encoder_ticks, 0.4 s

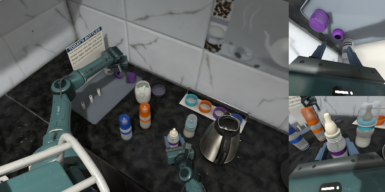R joints 76 7 -100 79 133 -2 125, 501 217 69, 25 93 -26, 97 -26 0, 54. L joints 85 77 -83 59 64 -73 57, 455 734 95, 17 46 -87, -95 32 -2, 66. Torso joints 355. Base. Camera 167 -205 998, 27 58 -77, 89 -45 -2
2914,2133,906,2942,3567,2030,3468,54,3010,2921,1101,2715,2781,1220,2698,66,355,0,0,2048

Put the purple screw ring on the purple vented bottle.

2913,2133,906,2941,3566,2029,3467,46,2975,2888,1084,2651,2790,1268,2712,66,355,0,0,2048
